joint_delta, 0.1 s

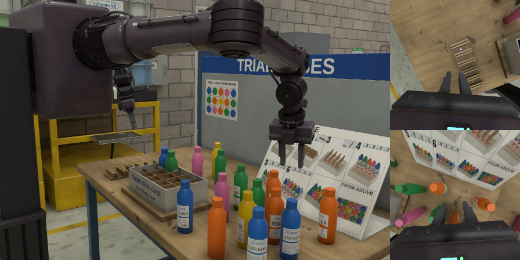R joints 110 78 -121 96 -63 3 -91, 496 -435 1021, 25 8 -97, 32 -95 0, 38. L joints 111 71 -123 103 -64 4 -93, 487 356 1018, 17 -12 -98, -57 -82 0, 18. Torso joints 834. Base. Camera -332 -934 1290, 66 72 -19, 74 -68 1

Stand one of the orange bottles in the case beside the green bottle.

R490488503391487550398500 B500500500
